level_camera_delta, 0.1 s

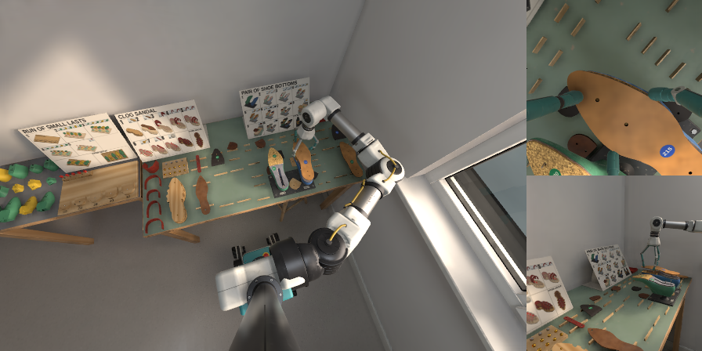R 197 929 575, -2 100 5, 41 5 -91, 91, tips 0 -49 200, 47 26 200, -46 25 200. Base. Camera 1880, 0 91 40, 100 0 0

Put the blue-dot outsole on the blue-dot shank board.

R501503498497499500485t500499500i496499500m505499500 B500500500
